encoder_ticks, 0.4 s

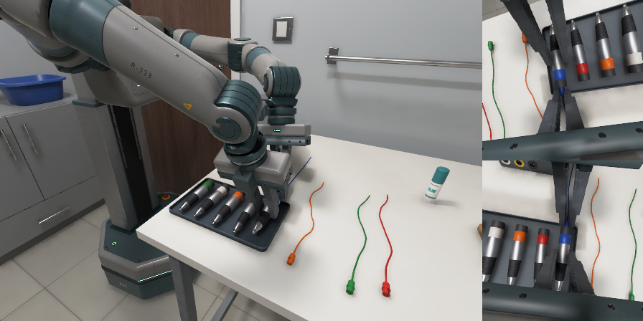R joints -65 137 34 81 143 -44 -79, 701 -349 40, 14 37 -92, 99 -12 10, 23. L joints 87 -18 -96 41 -86 65 -41, 712 -269 34, 14 -29 -94, -97 13 -19, 9. Torso joints 619. Camera 796 -748 377, -32 82 -47, 93 37 1
1313,3608,2430,2973,3676,1543,1144,23,3044,1848,951,2518,1074,2790,1587,9,619

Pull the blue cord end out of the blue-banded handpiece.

1305,3606,2426,2971,3670,1552,1146,0,3062,1848,909,2527,1060,2862,1615,0,619
